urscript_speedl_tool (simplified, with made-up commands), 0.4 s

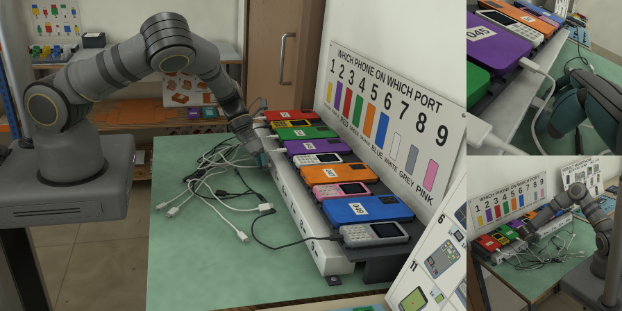R 91 483 853, 40 92 6, 13 0 -99, 5, tips 14 26 91, 15 50 93, 5 37 54. Base. Camera 502, 1 46 89, 100 -1 0

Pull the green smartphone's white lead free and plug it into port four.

speedl(in_tool([0.000, 0.000, 0.000, 0.00, 0.00, 0.00]), a=5)
rq_move(199)
set_thumb([-0.001, -0.030, 0.005])
set_index([-0.008, 0.037, 0.004])
set_middle([0.000, 0.001, 0.015])
set_base([0.000, 0.000, 0.000])
